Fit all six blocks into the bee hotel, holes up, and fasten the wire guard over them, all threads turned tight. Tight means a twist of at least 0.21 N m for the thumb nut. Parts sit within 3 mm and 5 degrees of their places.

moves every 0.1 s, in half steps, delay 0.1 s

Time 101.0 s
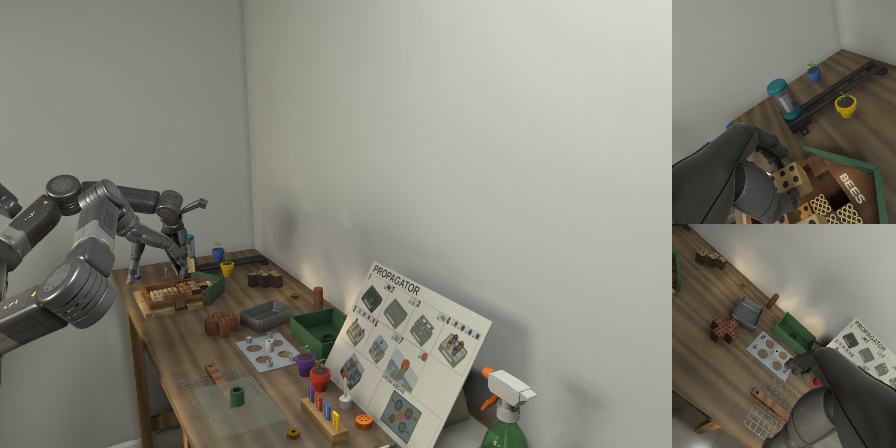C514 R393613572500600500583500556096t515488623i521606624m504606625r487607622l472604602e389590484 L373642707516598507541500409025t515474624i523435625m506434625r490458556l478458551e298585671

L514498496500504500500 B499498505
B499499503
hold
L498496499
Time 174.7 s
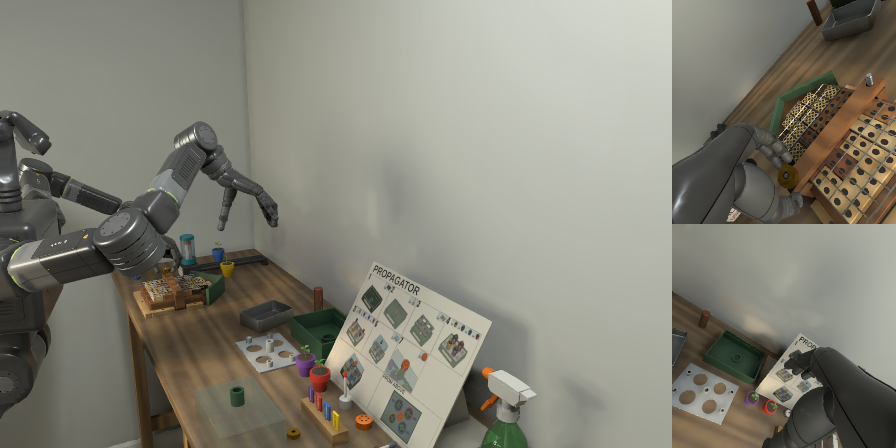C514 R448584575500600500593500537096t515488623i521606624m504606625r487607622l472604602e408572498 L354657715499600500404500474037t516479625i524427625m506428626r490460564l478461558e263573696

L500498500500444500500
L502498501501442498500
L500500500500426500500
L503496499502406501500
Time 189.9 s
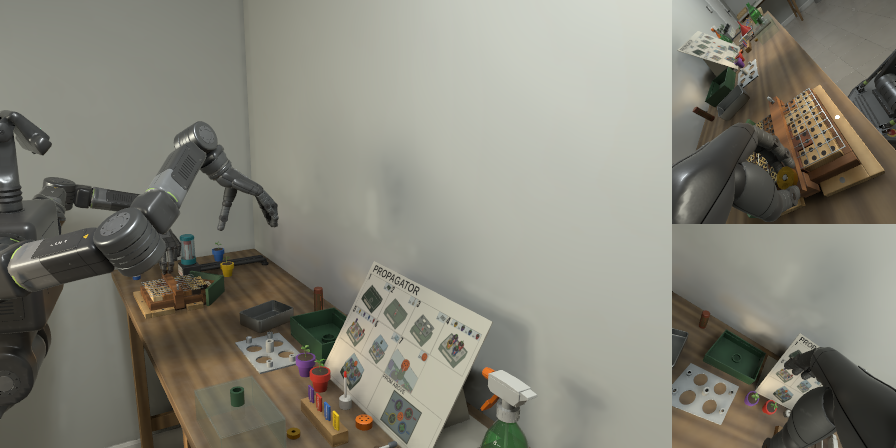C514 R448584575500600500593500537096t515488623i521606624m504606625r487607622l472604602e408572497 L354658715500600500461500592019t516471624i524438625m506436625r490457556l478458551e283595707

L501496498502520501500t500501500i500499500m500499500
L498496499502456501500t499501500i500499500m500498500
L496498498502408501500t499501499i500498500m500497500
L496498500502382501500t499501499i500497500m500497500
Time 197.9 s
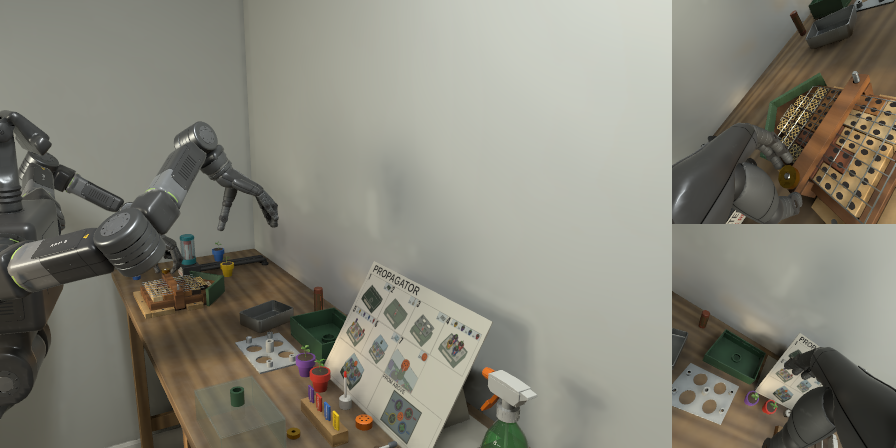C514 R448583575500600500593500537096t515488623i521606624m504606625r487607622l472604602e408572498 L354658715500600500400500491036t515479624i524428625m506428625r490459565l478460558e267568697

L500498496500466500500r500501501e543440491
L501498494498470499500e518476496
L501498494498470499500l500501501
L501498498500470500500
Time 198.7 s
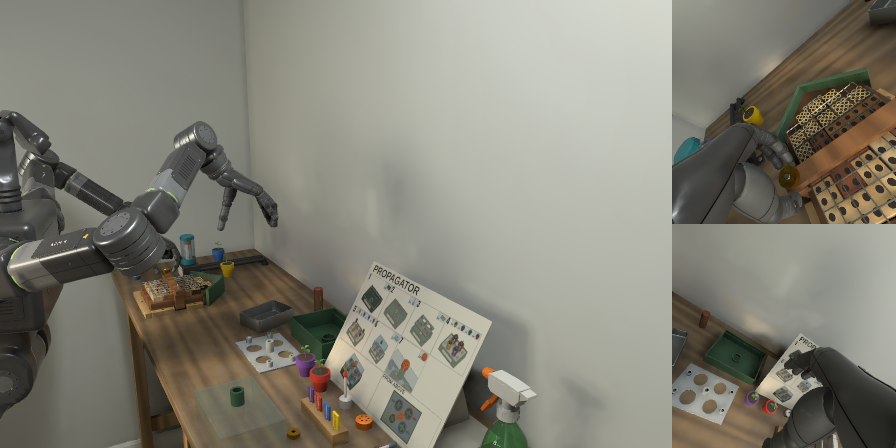C514 R448583575500600500593500537096t515488623i521606624m504606625r487607622l472604602e408572498 L354658714500600500414500450036t515479624i524428625m506428625r490460566l479461560e268566697

L501498498500472500500
L501500498500450500500
L500498500502414501500
L501498498502386501500
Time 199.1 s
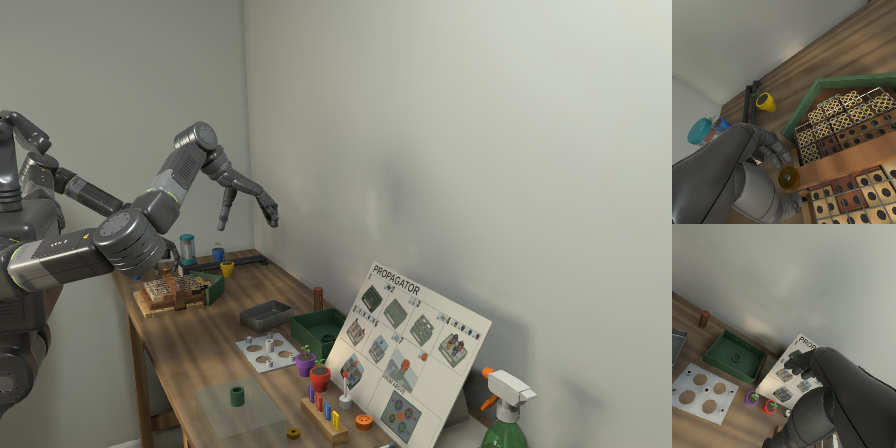C514 R448583575500600500593500537096t515488623i521606624m504606625r487607622l472604602e408572498 L354658715500600499429499430036t515479624i524428625m506428625r490460566l479461560e267570698

L501496498502376501500
L501498498502376501500t500495500i500504500m500504500
L502498496501376503500
L500498496501408503500i500504500m500504500
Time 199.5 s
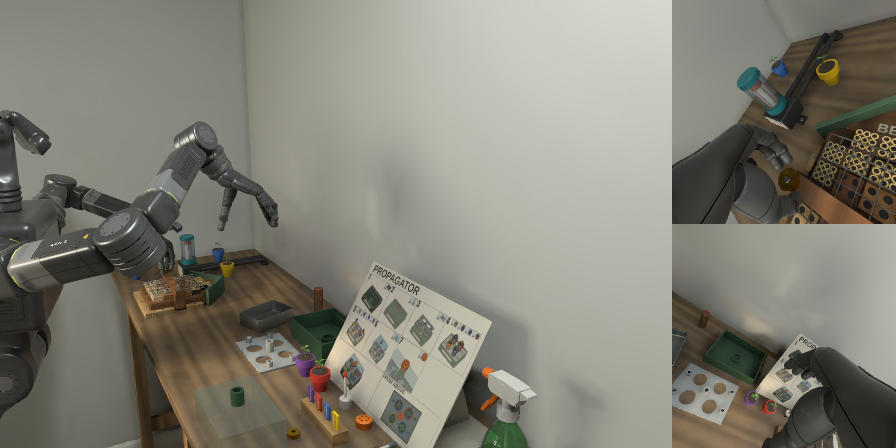C514 R448584575500600500593500537096t515488623i521606624m504606625r487607622l472604602e408572498 L355658715501600500512500401030t515476624i524431625m506431625r490460566l479461560e282594706

L500498496499456502500t500501500i500504500m500504500
L498498499499520502500i500504500m500504500
L496498498500574500500i500504500m500504500
L495498497500608500500i500504500m500504500
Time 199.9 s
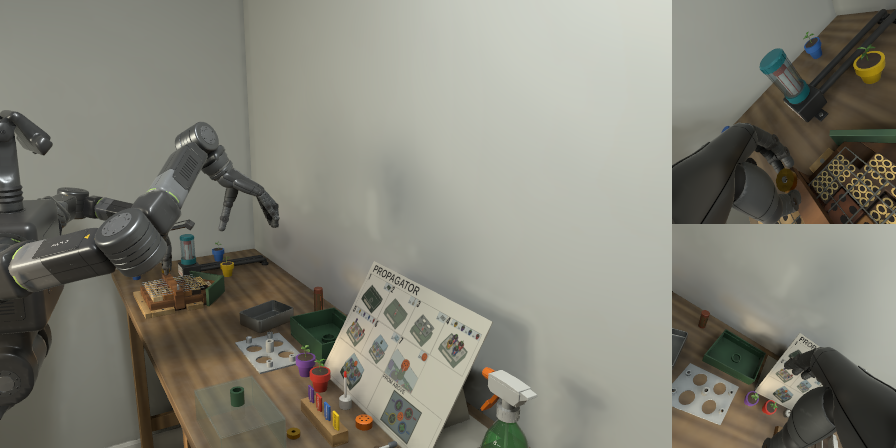C514 R448584575500600500593500537096t515488623i521606624m504606625r487607622l472604602e408572498 L355658715500600500512500401026t515477624i524436625m506435625r490460566l479461560e282595706

L496498495500620500500i500504500m500504500e417382465
L498498495500622500500i500504500m500504500
L500498496498624499500i499500500m500505500
L500498496498604499500t500497500i499502500m500501500
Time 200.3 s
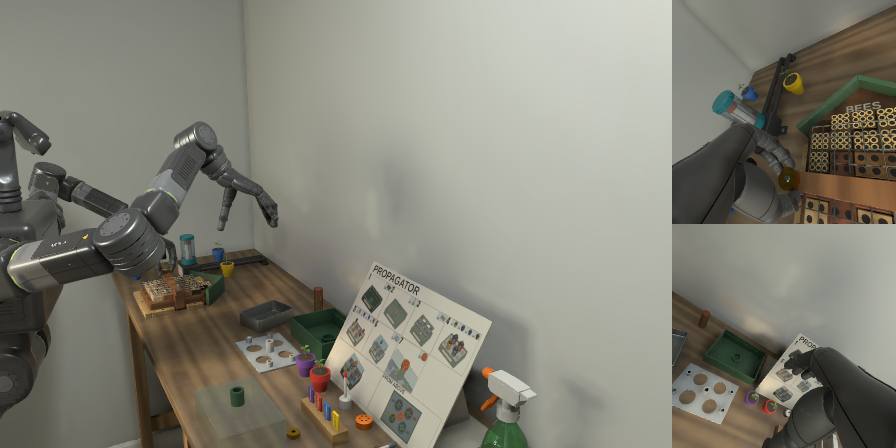C514 R448583575500600500593500537096t515488623i521606624m504606625r487607622l472604602e408572498 L354658715499600500437500423023t515477624i524437626m506439625r490460566l479461560e269574699

L500496496499568497500t501492499i499505499m500502499r500499499l500499498
L501496494499542497500t501487497i499508497m500504497r500500497l501500497
L500498496498532499500t501488497i499509497l501500497
L500498496498530499500r500500497l501499497
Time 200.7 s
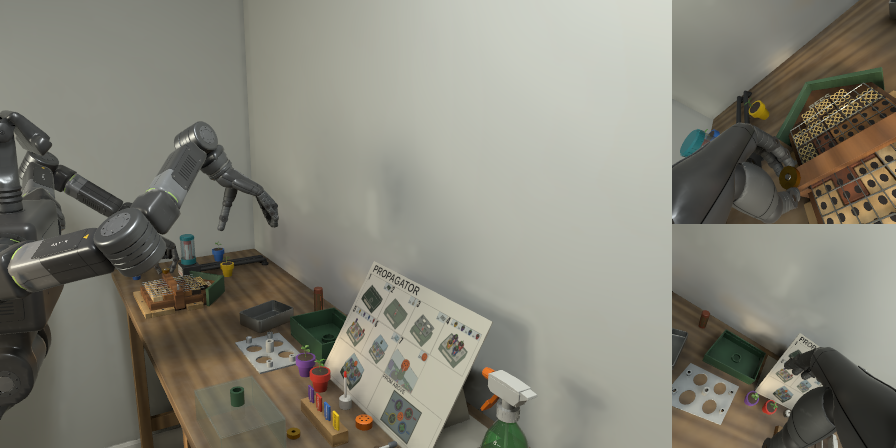C514 R448584575500600500593500537096t515488623i521606624m504606625r487607622l472604602e408572498 L354658715499600500413500450019t515472624i524437626m506440625r490460564l479461557e268566697

L500496496498530499500t501491498r500500497l501500497
L498496495500528500500r500500497l500500498
L498496495500530500500r500500497l500500498e534460496
L499496497500530500500r500500497l500500498
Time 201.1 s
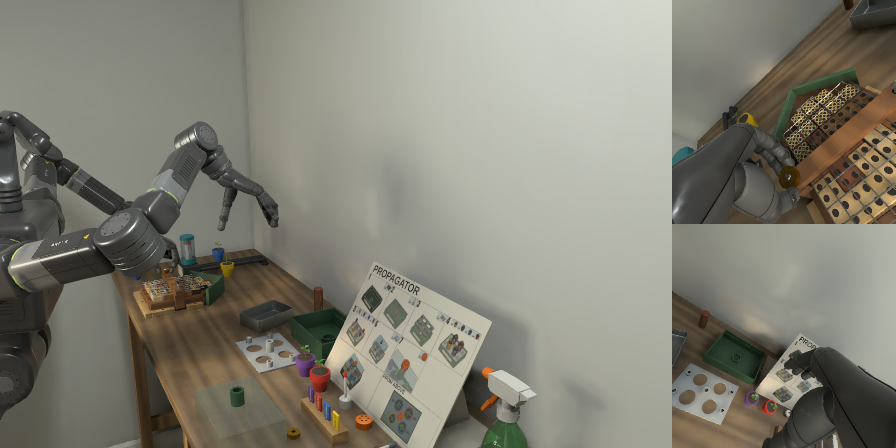C514 R448584575500600500593500537096t515488623i521606624m504606625r487607622l472604602e408572498 L354658715499600500405499468019t514472624i524436626m506439625r490460560l479460554e273560696

L499496497501530498500
L499496497501530498500t502491498r500499498l500499498e462548507
L500496496498532499500
L500496496498534499500
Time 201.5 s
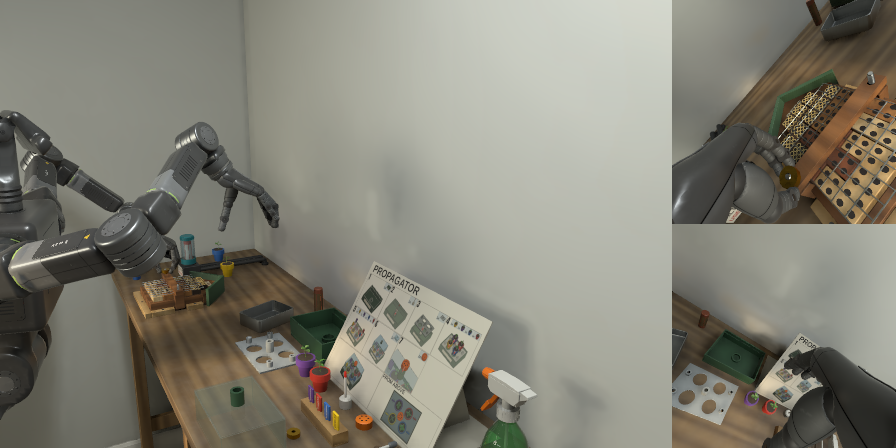C514 R448584575500600500593500537096t515488623i521606624m504606625r487607622l472604602e408572497 L355658715500600501401500485019t515472624i524437626m506440624r491460558l479460552e271562696

L500496496500534500500r499499499l500499499
L500496496500532500500
L498496495500534500500
L498496495500554500500r500498499
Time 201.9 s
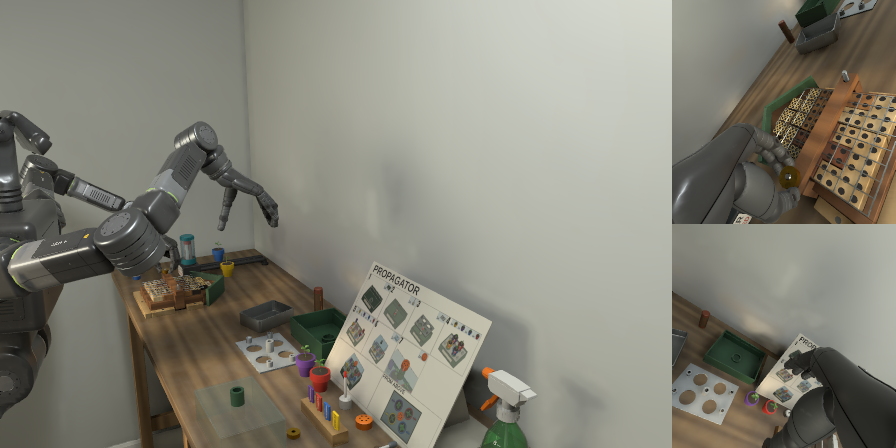C514 R448584575500600500593500537096t515488623i521606624m504606625r487607622l472604602e408572497 L355658715500600500400500510019t515472624i524437626m506440624r490459556l478459551e266574698

L500496496500582500500
L499496497500604500500
L499496497500618500500
L497496496500622500500
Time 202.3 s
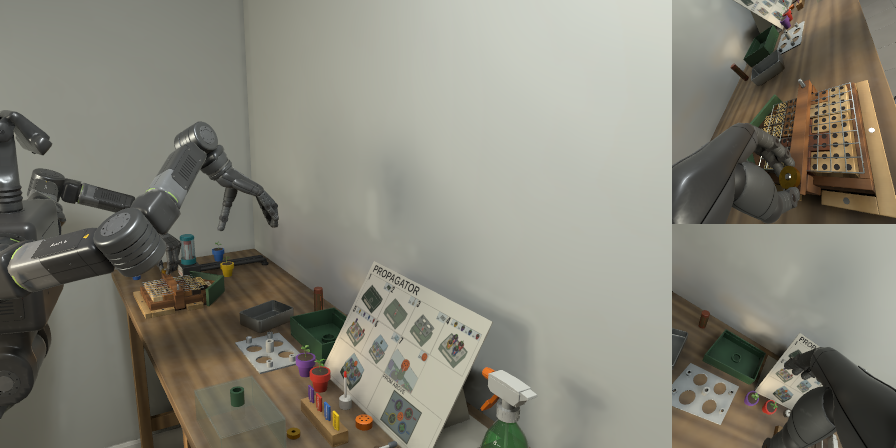C514 R448584575500600500593500537096t515488623i521606624m504606625r487607622l472604602e408572497 L355658715500600500419500558019t515472624i524437626m506440624r490457556l478459551e269583701

L496496498500622500500
L496496498500600500500t501495499i499505499m500502500
L496496500502560501500t499500500i500501500m500499500
L496496500501500503500t499501500i500499500
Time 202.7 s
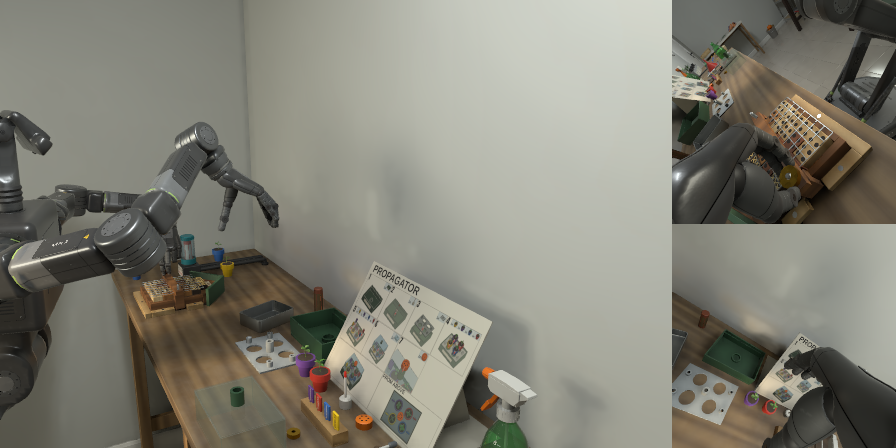C514 R448584575500600500593500537096t515488623i521606624m504606625r487607622l472604602e408572497 L355658714501600500480500598020t516473624i524435626m506439625r490457556l478459551e286597707

L496496500501438503500t499502500i500499500m500498500
L496498500499396502500t500503500i500499500m500498500
L496498498500378500500t500503500i500498500m500498500
L497498496500378500500t500506500i499492499m500491500r500501504l500500502
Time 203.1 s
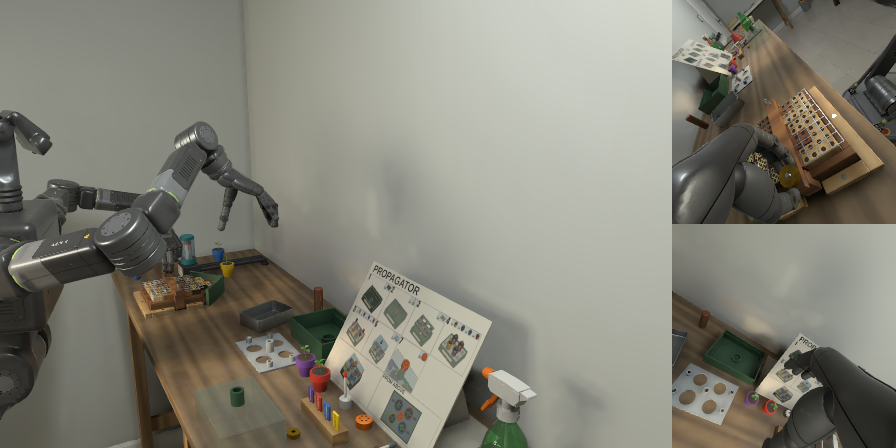C514 R448583575500600500593500537096t515488623i521606624m504606625r487607622l472604602e408572498 L355658715500600500434500575026t515475624i524433626m506435625r490457556l478459551e275589704

L497496496502380501500t500504500m500490499l500501503
L497498496500394500500t500502500i500495499m500493500r500502507l501502506
L499498497501420498500i500500499m500498500l500501503
L499498497501444498500i500501500m500501501r500499503
